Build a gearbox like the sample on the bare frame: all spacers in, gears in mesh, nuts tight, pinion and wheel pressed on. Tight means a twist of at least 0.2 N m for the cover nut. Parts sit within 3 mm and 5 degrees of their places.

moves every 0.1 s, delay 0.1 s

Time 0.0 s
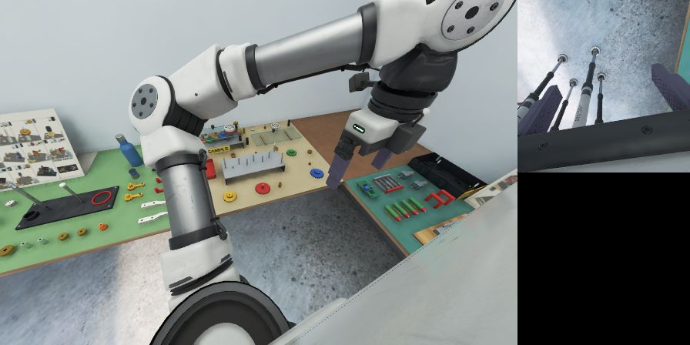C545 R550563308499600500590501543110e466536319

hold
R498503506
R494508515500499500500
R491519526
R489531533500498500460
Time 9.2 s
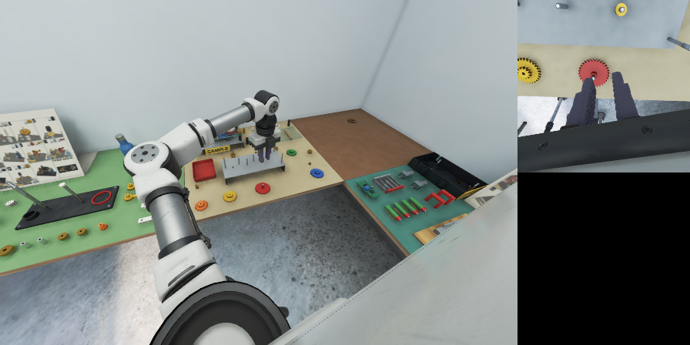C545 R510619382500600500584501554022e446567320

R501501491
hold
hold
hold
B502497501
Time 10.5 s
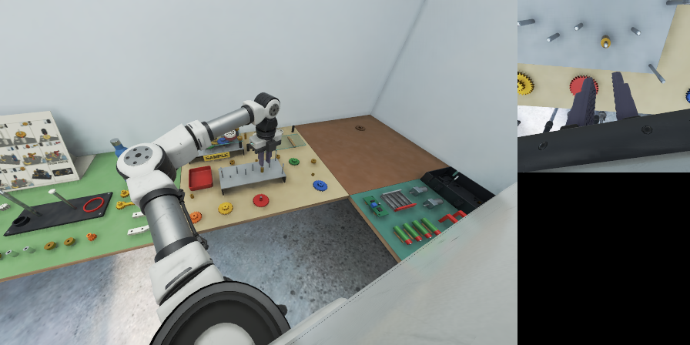C545 R510619379500600499584501554022e443567317

B527459517
B528459517
B527460517
B526462516
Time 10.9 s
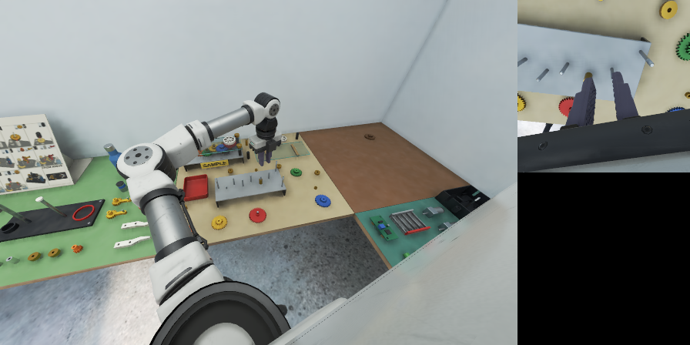C545 R510619379500600499584501554022e443567317

B524465515
B521469513
B518473511
B514478508
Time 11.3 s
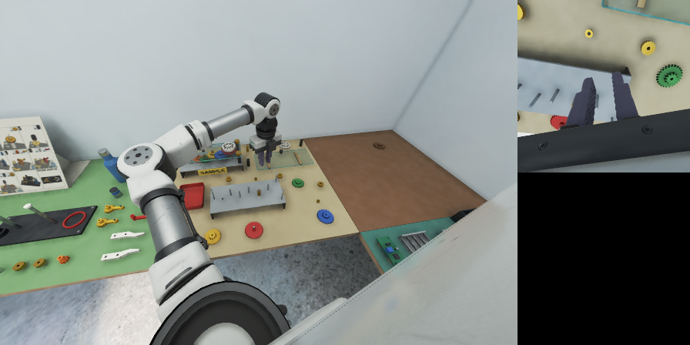C546 R510619379500600499584501554022e443567317

B510484506
B506491504
hold
B501499500
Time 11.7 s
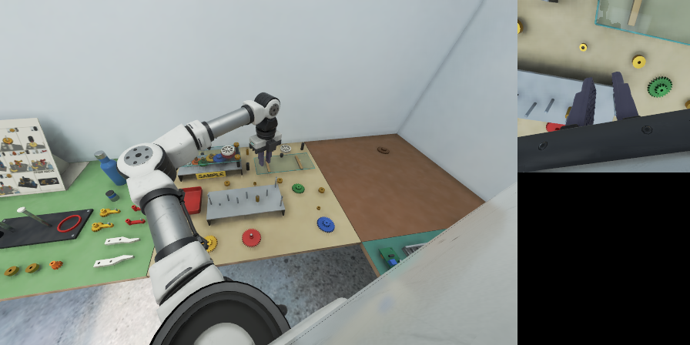C545 R510619379500600499584501554022e443567319

B501499500
B501498501
B502497502
B503496502
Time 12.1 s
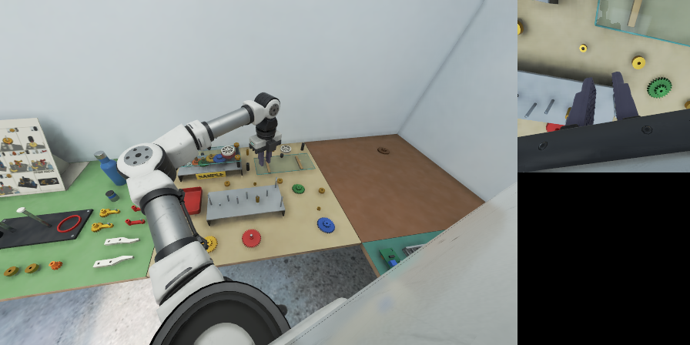C545 R510619379500600499584501554022e443567319

B503495502
B503495502
B504494502
B504494502
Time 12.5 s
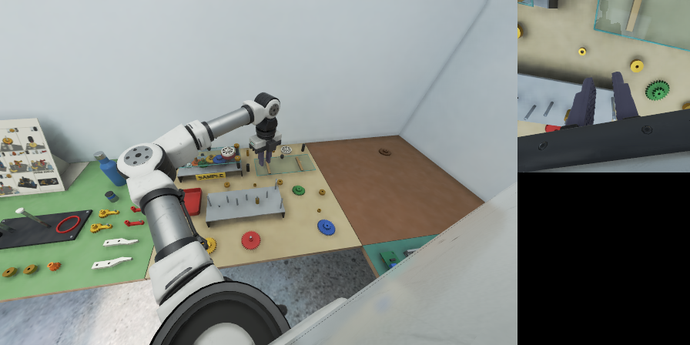C545 R510619379500600499584501554022e443567319

B504493503
B505493503
B505492503
B505492503
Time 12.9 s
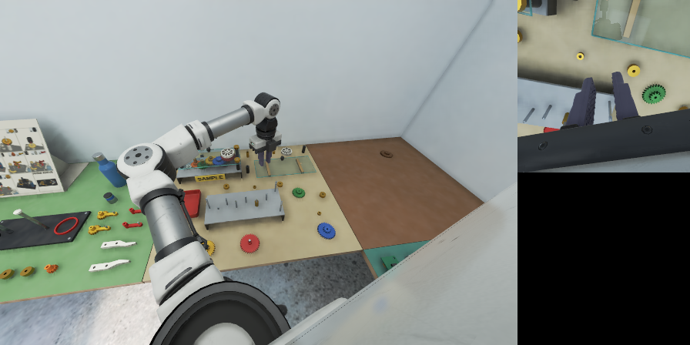C545 R510619379500600499584501554022e443567319

B506492503
B506491504
B506491504
B506491504
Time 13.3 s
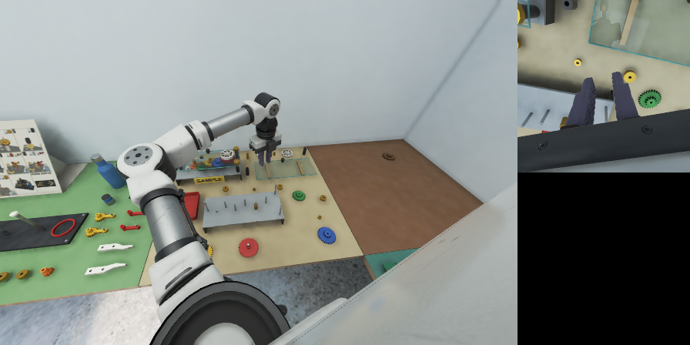C545 R510619379500600499584501554022e443567318

B506491503
B506491504
B506491504
B506491504
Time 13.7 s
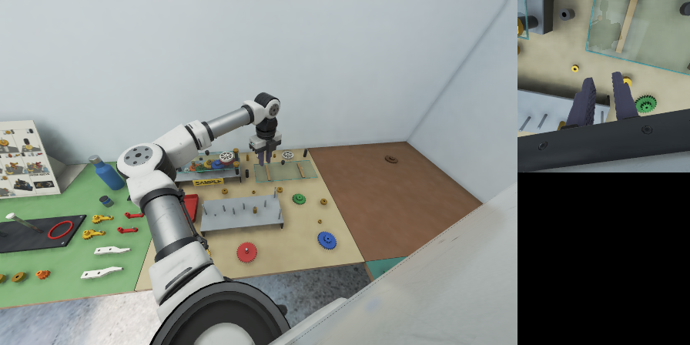C545 R510619379500600499584501554022e443567318

B505491503
B505492503
B505492503
B505493503
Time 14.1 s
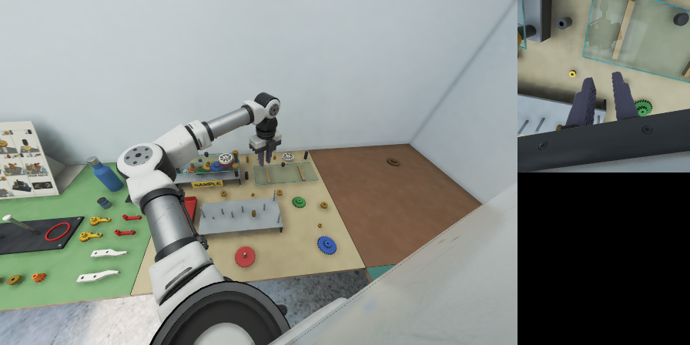C545 R510619379500600499584501554022e443567318

B505493503
B505493503
B504494503
B503495502
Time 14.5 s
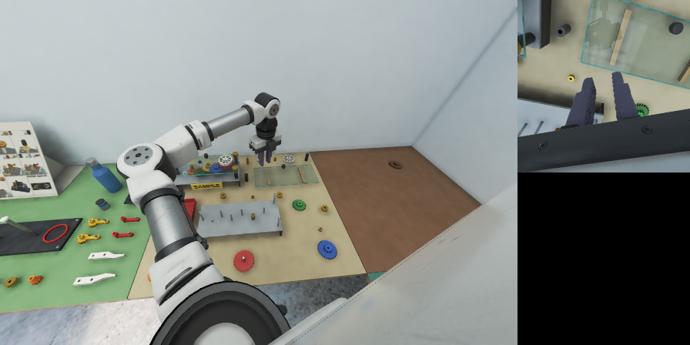C545 R510619379500600499584501554022e443567319

B503496501
B503496501
B502496502
B501497502
